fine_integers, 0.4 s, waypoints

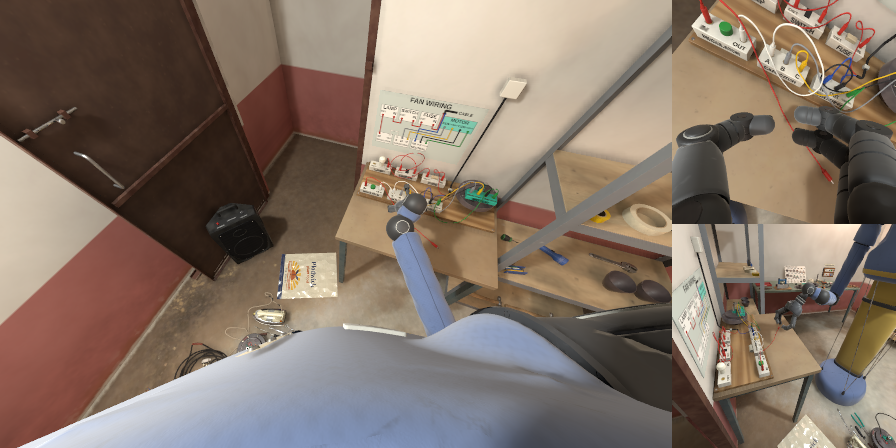R 694 -370 927, 54 -24 -81, -11 -97 21, 21, tips 0 -23 158, 15 21 160, -15 21 160. Base. Camera 123 -13 1734, 53 -4 -84, -8 -100 0
69369,-36971,92682,27837,-588,8317,2122,0,-2255,15848,1517,2099,15990,-1517,2134,15999,0,0,0

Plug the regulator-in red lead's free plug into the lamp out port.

61905,-45357,89638,29385,4129,4065,2150,0,-2193,15925,1517,2092,15998,-1517,2039,16065,-8,-7,-4
